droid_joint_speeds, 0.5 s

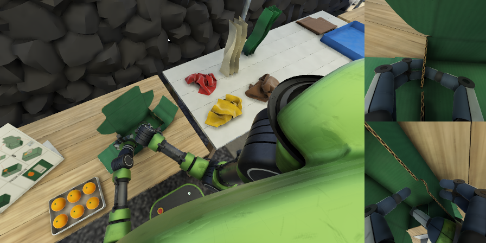R joints -31 0 100 -28 -62 -127, 502 -9 854, 13 14 -98, -97 24 -10, 53, tips 0 -36 133, 12 34 134, -12 34 134. L joints -18 -9 92 27 -22 83, 572 113 839, 79 24 -57, 28 -96 -2, 0, tips 0 4 125, 12 -9 131, -12 -10 129. Torso joints 680. Base. Head -29 60. Camera 88 -32 1669, 44 -24 -87, -48 -88 0

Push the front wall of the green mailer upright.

[0.02, -0.03, 0.25, 0.02, -0.22, -0.03, 0.59, 0.000, 0.000, 0.000, 0.000, 0.000, 0.000, 0.000, 0.000, 0.000, 0.00, 0.00, 0.00, 0.00, 0.00, 0.00, 1.00, 0.000, 0.013, 0.012, 0.000, -0.012, 0.009, 0.000, -0.011, 0.009, 0.000, 0.000, 0.000, 0.000, 0.00, 0.00]
